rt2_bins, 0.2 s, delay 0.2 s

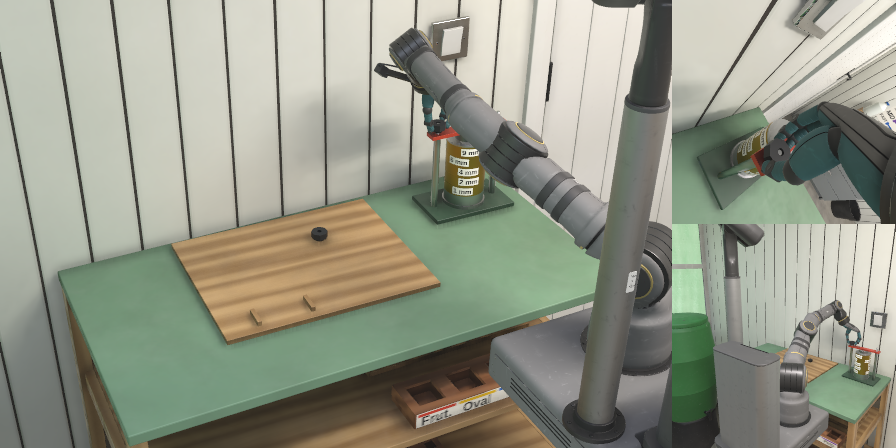R 637 27 197, 0 0 -100, 36 -93 0, 24, tips 14 20 104, 18 57 105, 3 57 106. Base. Camera -918 964 1096, 77 -36 -53, -42 -91 -1

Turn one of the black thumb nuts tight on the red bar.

0 128 128 128 128 127 204 160 128 127 128 128 130 128 128 129 128 128 128 128
